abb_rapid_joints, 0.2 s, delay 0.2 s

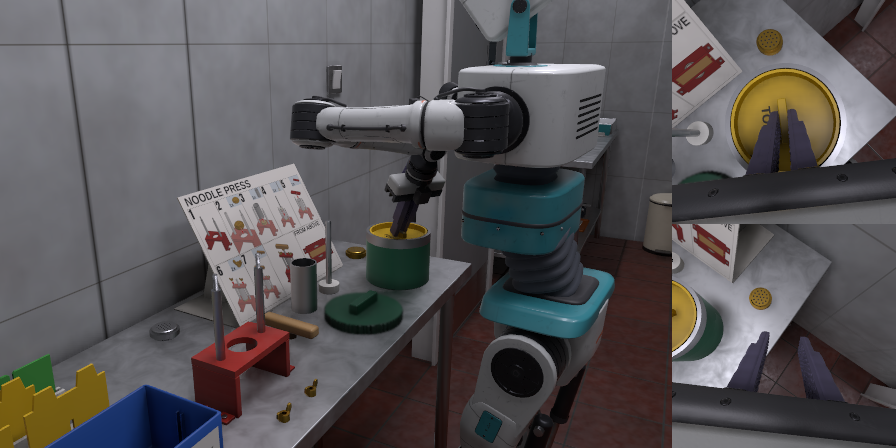R joints 54 72 -50 127 -104 74 18, 453 -254 207, 40 25 -88, 54 -84 0, 40. L joints 88 12 -106 126 50 -78 93, 354 -46 130, 41 -23 -88, -48 -88 0, 11. Torso joints 393. Base. Camera -319 1171 564, 55 -78 -29, -82 -58 -1
T_ROB_R: MoveAbsJ [53.8,72.3,-49.9,126.6,-104.1,73.6,18.2], vmax, fine, tool0;
T_ROB_R: g_MoveTo 40.0;
T_ROB_L: MoveAbsJ [88.4,11.7,-105.5,126.1,50.4,-78.1,93.2], vmax, fine, tool0;
T_ROB_L: g_MoveTo 11.5;
Set_torso [392.9];
Set_base [0.0,0.0,0.0];

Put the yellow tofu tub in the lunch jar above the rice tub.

T_ROB_L: MoveAbsJ [88.1,11.7,-105.8,125.9,50.2,-78.0,93.1], vmax, fine, tool0;
T_ROB_L: g_MoveTo 24.5;
Set_base [-0.2,0.0,0.0];
